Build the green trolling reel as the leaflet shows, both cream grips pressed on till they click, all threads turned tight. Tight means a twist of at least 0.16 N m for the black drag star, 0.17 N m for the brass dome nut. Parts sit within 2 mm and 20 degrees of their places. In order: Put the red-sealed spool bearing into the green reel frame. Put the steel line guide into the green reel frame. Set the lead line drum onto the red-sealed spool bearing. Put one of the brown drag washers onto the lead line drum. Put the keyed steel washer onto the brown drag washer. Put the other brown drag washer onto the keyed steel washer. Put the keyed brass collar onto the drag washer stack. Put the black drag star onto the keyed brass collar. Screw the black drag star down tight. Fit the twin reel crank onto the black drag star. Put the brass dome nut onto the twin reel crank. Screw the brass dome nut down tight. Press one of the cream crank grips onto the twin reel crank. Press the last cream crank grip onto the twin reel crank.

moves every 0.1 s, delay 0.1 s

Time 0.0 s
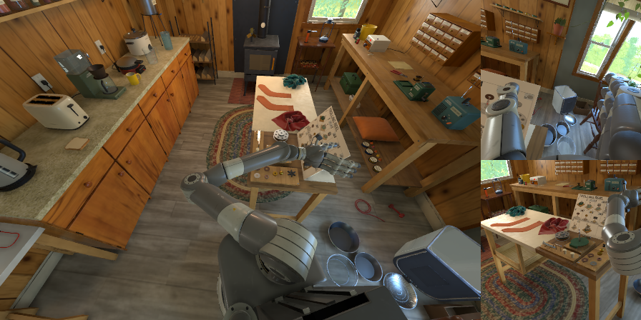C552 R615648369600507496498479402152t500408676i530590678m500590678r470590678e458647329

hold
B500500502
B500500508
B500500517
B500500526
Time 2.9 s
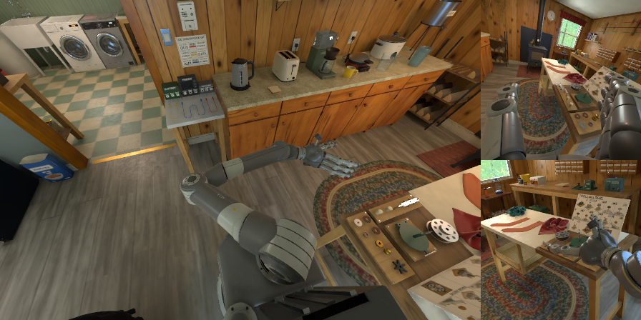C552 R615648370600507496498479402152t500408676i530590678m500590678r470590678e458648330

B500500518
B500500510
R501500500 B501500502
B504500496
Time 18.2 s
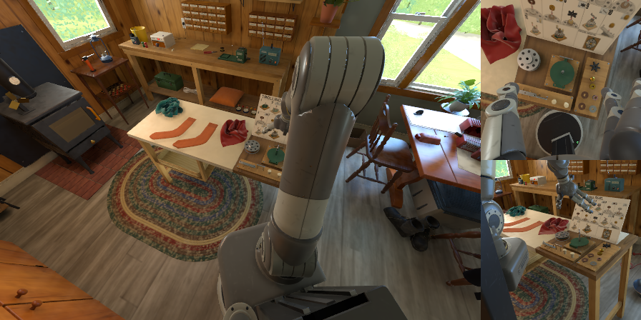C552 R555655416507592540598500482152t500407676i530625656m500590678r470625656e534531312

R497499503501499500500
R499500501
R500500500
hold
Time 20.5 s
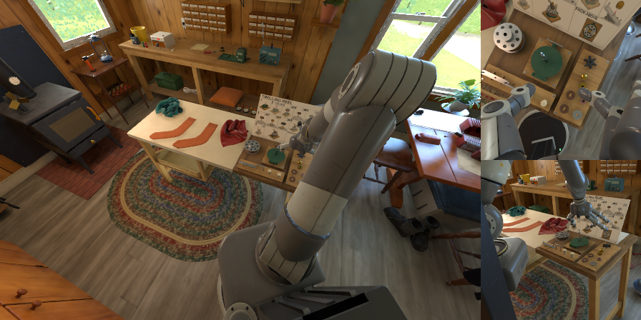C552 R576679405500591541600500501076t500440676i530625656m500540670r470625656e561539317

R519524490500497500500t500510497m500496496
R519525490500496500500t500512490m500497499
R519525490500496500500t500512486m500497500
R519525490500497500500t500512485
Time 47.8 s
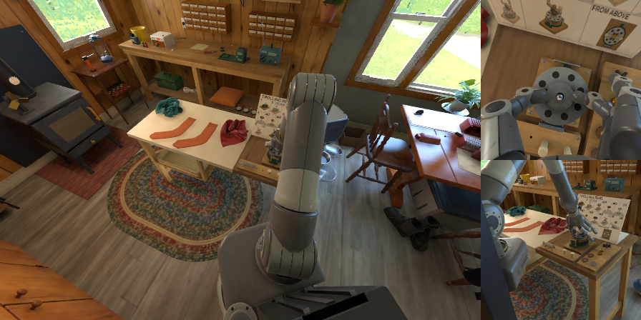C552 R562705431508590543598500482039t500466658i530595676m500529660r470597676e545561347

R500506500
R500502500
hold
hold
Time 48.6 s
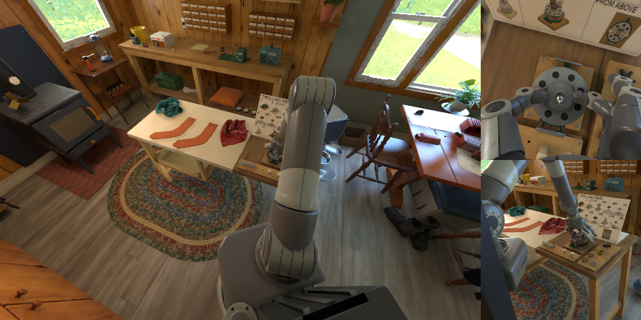C552 R562707431508590544598500482039t500466658i530595676m500529660r470597676e546562348

Rt500498500m500502500r500501500
Rt500497500m500503500
Rt500497501m500503500
Rt500497501
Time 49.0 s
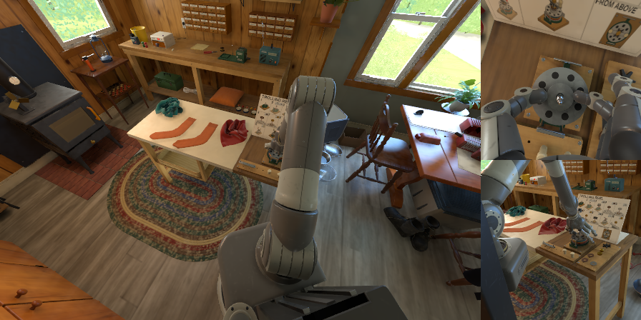C552 R562707431508590544598500482045t500464658i530595676m500532661r470598676e546562348

R500500499t500499500i500512494r500511494
Ri500516491r500514491
Ri500515491r500513492
Rt500501499i500514491r500513491
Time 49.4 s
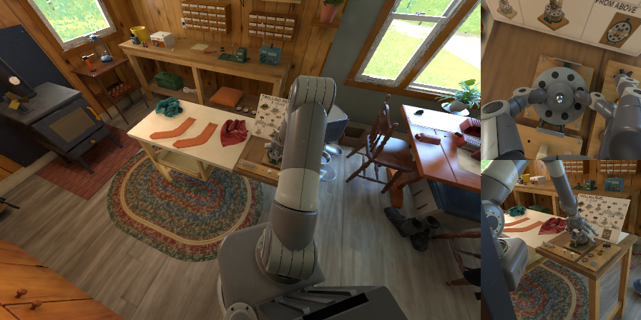C552 R562707431508590543598500482048t500462658i530607670m500534661r470608670e546562348

R500499500i500512492r500512491
R500492500500501500500i500510492r500509493
R501482499i500506495r500506495
R504469494499502500500i500504496r500504497
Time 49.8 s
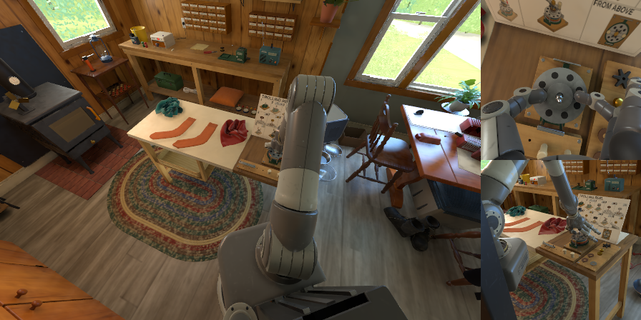C552 R562703430508590543598500481047t500463658i530622659m500534661r470623659e544559346

R509461487498503500500
R519469475497504500500r500501499
R527484464496505501500i500501499
R532501459496505501500r500502498
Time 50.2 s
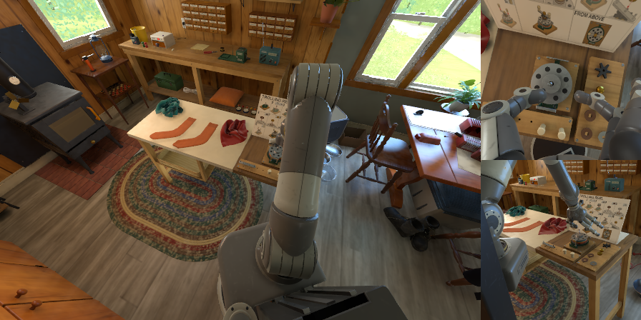C552 R568691423510591540597500476047t500463657i530624657m500534661r470623659e542551339

R532512459497504501500
R530521461497503501500
R528527464497503501500r500503497
R522534472497504501500
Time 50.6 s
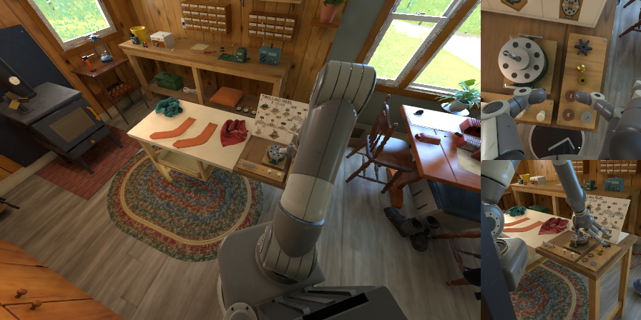C552 R581697405511593536596500470047t500463657i530624657m500534661r470623659e553548333

R514537480498503501500
R507530490499502500500
R503519496
R500509499
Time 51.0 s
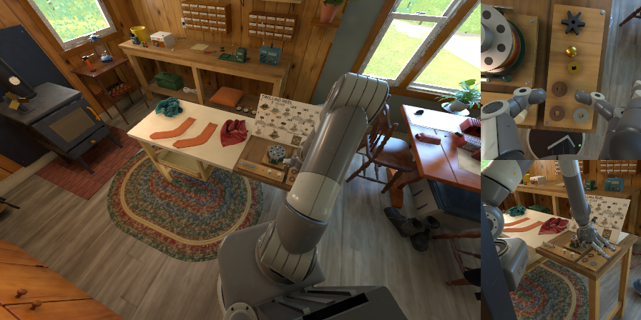C552 R587711397512594533594500467047t500463657i530624657m500534661r470623659e565556336

hold
hold
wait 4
R500506501499500500500t500500501r500502498
R500513501t500503501i500498502m500496499r500501499
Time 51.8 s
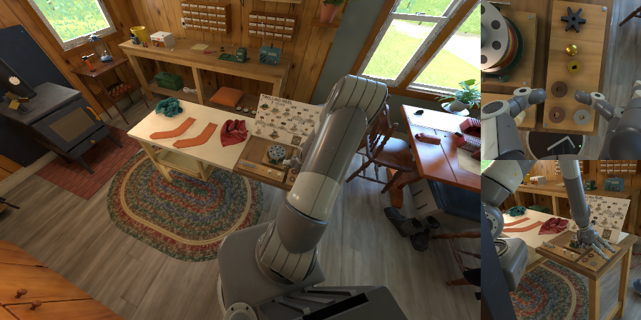C552 R587713397512594533594500466047t500463657i530624657m500534661r470623659e566557337

R499516501t500503500i500501500m500498499r500502498
R499516500i500500501m500497498
R500512499t500505498i500495504m500492497r500499500
R500508499t500502500i500500499m500499501r500504496
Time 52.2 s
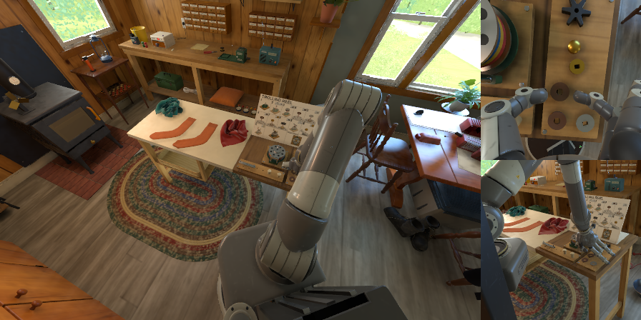C552 R587719398512594532594499467042t500465658i530625657m500531659r470621660e568562340

R500504500i500502498
Rr500505496
Rr500505496
Rm500501500r500505496
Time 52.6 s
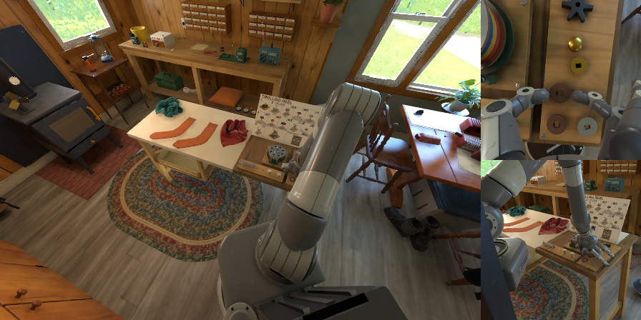C552 R587722397512594532594499466039t500467658i530624657m500530660r470621661e569564341

Rt500505500m500496500r500502498
Rt500506500m500495500
Rm500495500
Rt500503500m500495500
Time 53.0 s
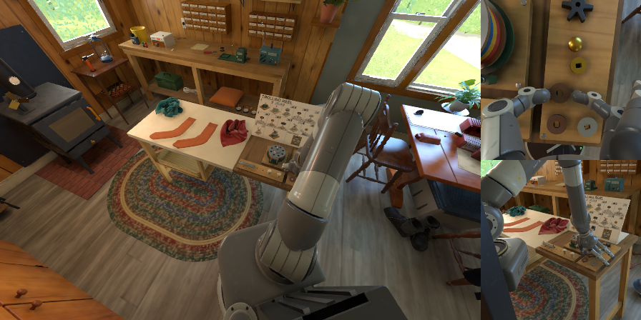C552 R587722397512594532594499466033t500471658i530625657m500527660r470624657e569564341

Rt500498500m500499500
Rt500500499i500497503m500496498r500497502
Rt500501498i500493506m500496497r500493506
Rt500503499i500493506m500495498r500492506
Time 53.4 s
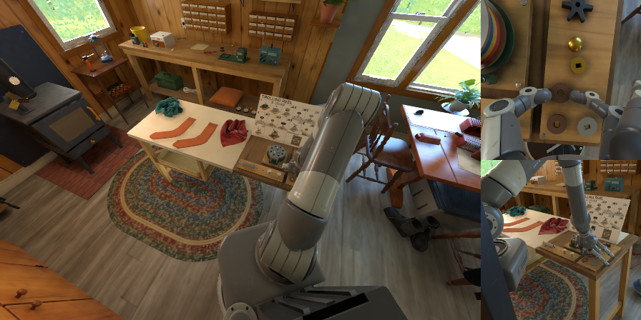C552 R587721397512594532594499466030t500471658i530624657m500525660r470623658e569564341

Ri500492506r500492506
Ri500492506r500492506
Ri500492506r500492505
R500499500i500492505r500492505
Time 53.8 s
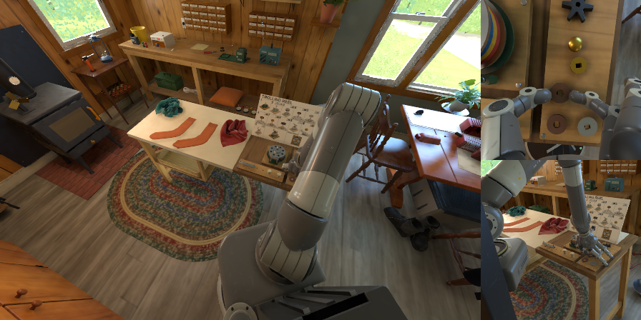C552 R587722397512594532594499466029t500472658i530615665m500524660r470614666e569564341

R500496500i500492505r500492505
R499491501r500493504
R496484505500499500500i500494503r500494503
R492478511
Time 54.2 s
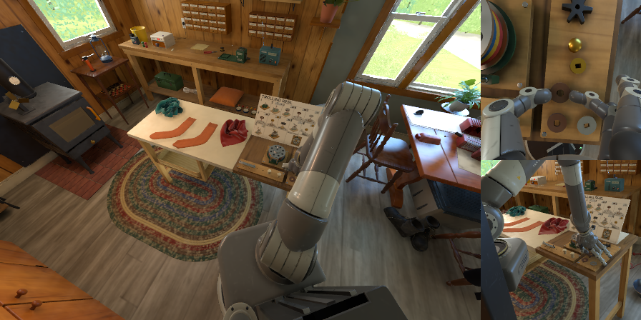C552 R586720398512594532594500467029t500472658i530605671m500524660r470604672e568563340

R485471520500497500500
R478466528499496500500
R475465532499496500500i500499501e459484501
R474466533500496500500
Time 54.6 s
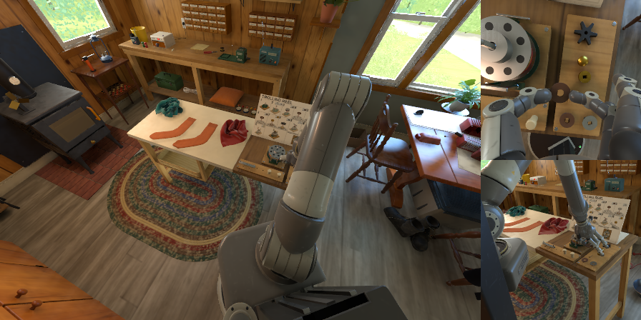C552 R580707406510594532595500470029t500472658i530601673m500524660r470600673e556555340

R476467532500496500500
R474468533499496500500
R473475533499495499500
R476484531500495499500
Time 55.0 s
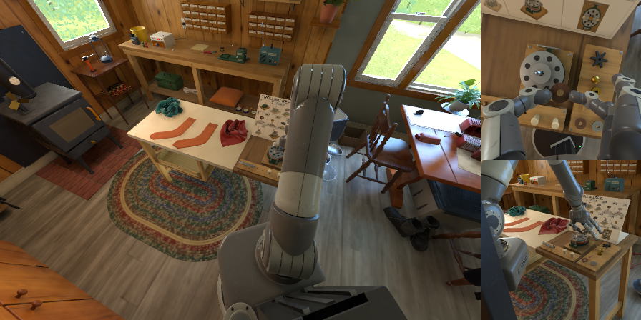C552 R569693420508594532597500476029t500472658i530600674m500524660r470600673e541551339

R485498521500497500500
R494508509
R499508502
R500502501501499500500
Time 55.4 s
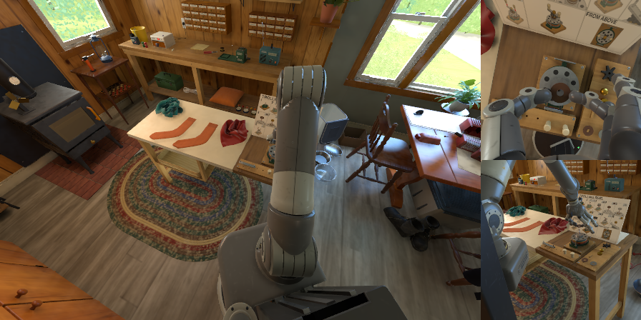C552 R561691429507594532598499481029t500472658i530600674m500524660r470600673e535554342

hold
R500500499
hold
hold
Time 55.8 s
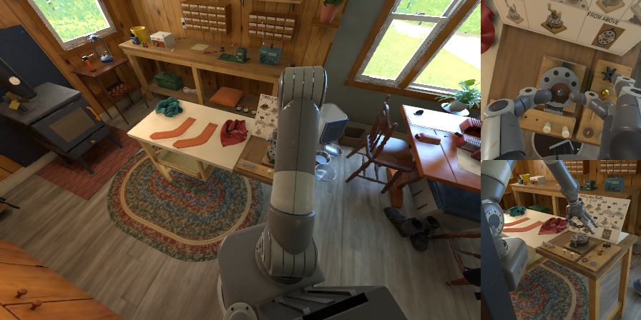C552 R561691430507594533598499482029t500472658i530600674m500524660r470600673e536554343

hold
hold
R499500500
hold
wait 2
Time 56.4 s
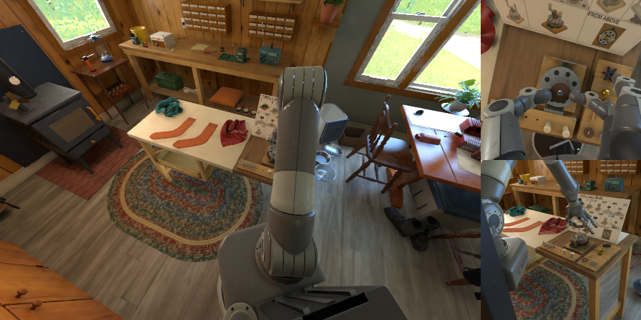C552 R561691430507594533598499482029t500472658i530600674m500524660r470600673e536554343

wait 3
R500502500499500499500
R501506500498500499500
R500510500
R501513499
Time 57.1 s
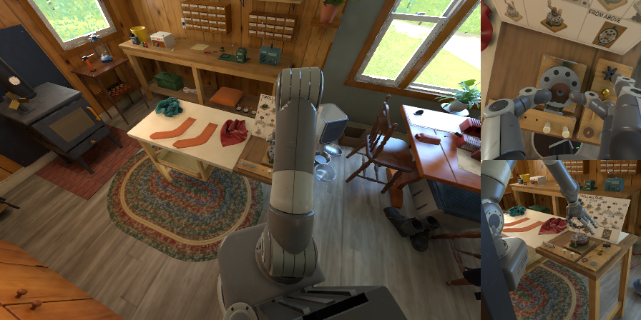C552 R561693430508595531598498482029t500472658i530600674m500524660r470600673e535555344

R501515499
R500516500
R499517500
R500515500
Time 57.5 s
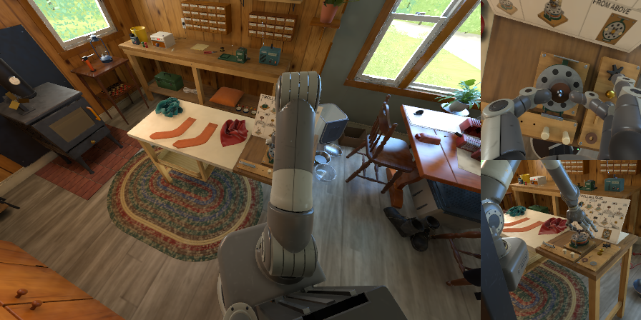C552 R561700430508595531598498482029t500472658i530600674m500524660r470600673e536559347

R500511500
R500506500
hold
R500501500
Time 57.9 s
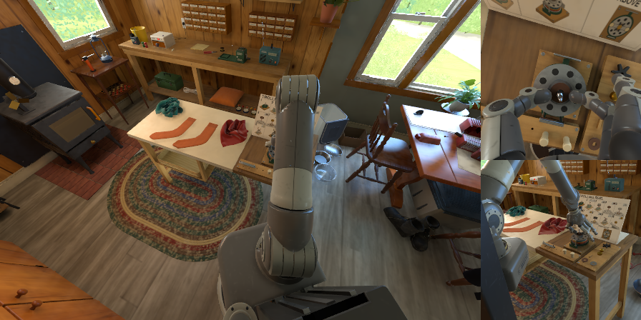C552 R561704430508595531598498482029t500472658i530600674m500524660r470600673e537562349

hold
hold
Rm500496499
Rt500501500m500499500
Rt500499500m500501500
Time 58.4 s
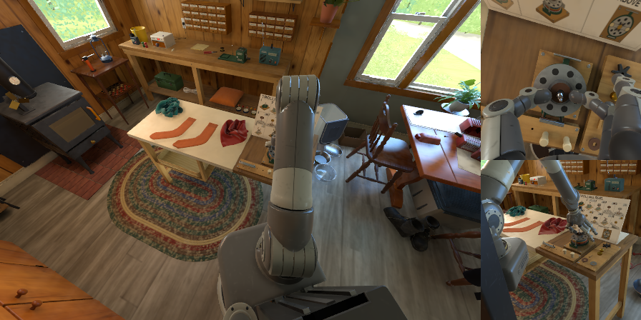C552 R561704430508595531598498482029t500472658i530600674m500524660r470600673e537562349

Rt500497500m500502500
Rt500496500m500503500
Rt500497500
Rm500502500
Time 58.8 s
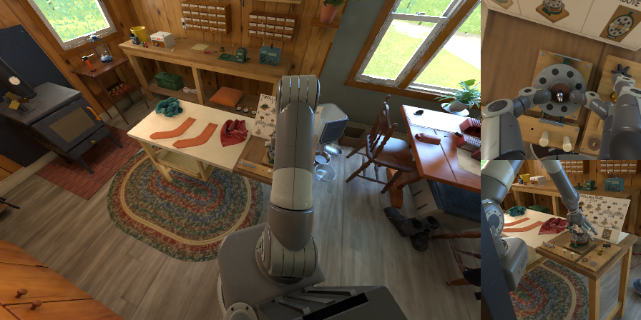C552 R561704430508595531598498482032t500470657i530600674m500526660r470600673e537562349

Rt500498501
hold
hold
hold
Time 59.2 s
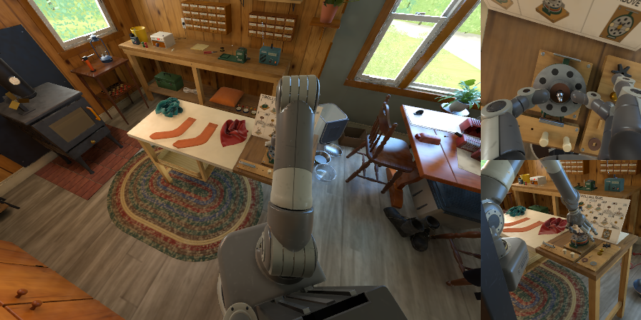C552 R561704430508595531598498482035t500469657i530600674m500528660r470600673e537562349

R500492500t500496501m500502500
R500482499
R504470493501499500500t500499500i500508495m500503500r500508496
R509467485501498500500i500516490r500514492
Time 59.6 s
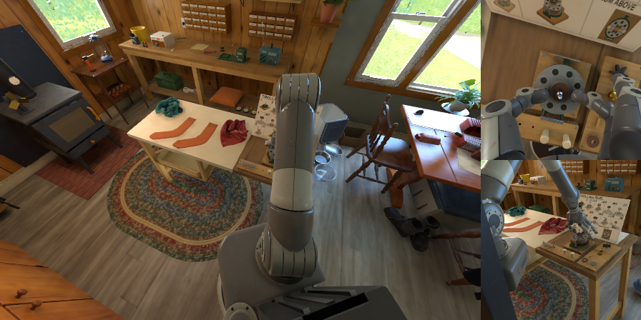C552 R562699429508595532598498482040t500466658i530600674m500529660r470601673e537557345

R518483473501497500500i500516490m500501500r500516490
R525505462501497500500t500501500i500514490r500514490
R527516459501497501500i500510492r500511492
R527517459502497501500r500507494
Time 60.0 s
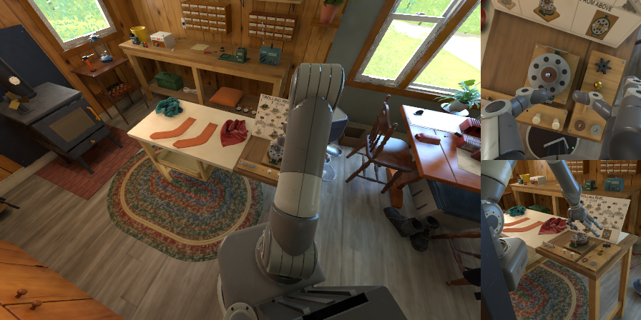C552 R569694418507594534599498485041t500466658i530617663m500531660r470617663e544550338

R526516460502497500500
R525515461501498501500i500502498r500502498
R524515462501498501500r500505496
R524515462501497501500
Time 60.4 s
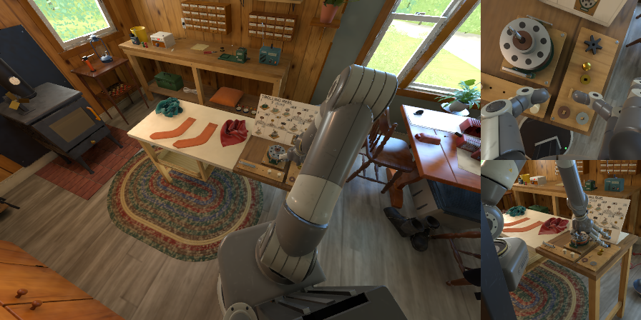C552 R580701401505593536599499490040t500467658i530624658m500531660r470621661e565550330

R524515462501497501500r500503497
R524516463502498501500
R521517467502498501500
R514516478
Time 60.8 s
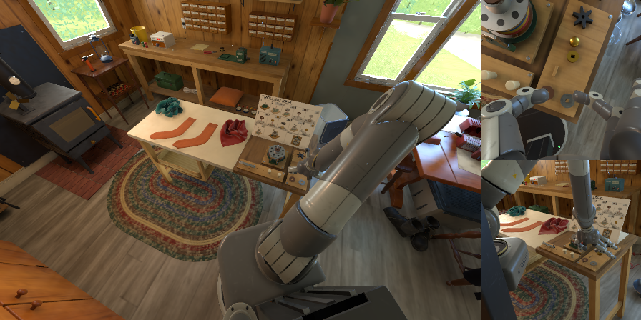C552 R591708384503592538600499494040t500467658i530624657m500531660r470625657e585553317

R506513489500499500500e513510496
R502507497e504505501
Re500501501
hold
